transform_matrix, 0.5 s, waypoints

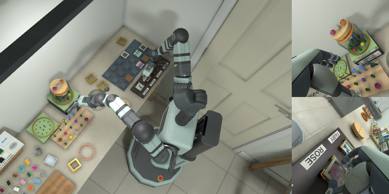R 293 -369 29, -1 0 -100, 31 95 0, 26, tips 13 13 91, 13 65 92, 5 37 54, -8 36 49. L 561 36 267, 0 0 -100, -100 0 0, 81, tips 13 10 103, 18 -89 104, 3 -89 105, -11 -90 102. Base. Camera 278 449 1526, -1 -41 -91, -95 -28 14
right matrix: -0.951 0.310 -0.005 0.293 0.310 0.951 -0.002 -0.369 0.005 -0.003 -1.000 0.029; gripper: 0.026; thumb: 0.013 0.013 0.091; index: 0.013 0.065 0.092; middle: 0.005 0.037 0.054; ring: -0.008 0.036 0.049
left matrix: 0.000 -1.000 -0.002 0.561 -1.000 0.000 0.002 0.036 -0.002 0.002 -1.000 0.267; gripper: 0.081; thumb: 0.013 0.010 0.103; index: 0.018 -0.089 0.104; middle: 0.003 -0.089 0.105; ring: -0.011 -0.090 0.102
base: 0.000 0.000 0.000

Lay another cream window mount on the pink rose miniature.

right matrix: -0.951 0.310 -0.004 0.293 0.310 0.951 -0.002 -0.369 0.003 -0.003 -1.000 0.023; gripper: 0.011; thumb: 0.013 0.017 0.090; index: 0.014 0.060 0.090; middle: 0.005 0.037 0.055; ring: -0.008 0.035 0.049
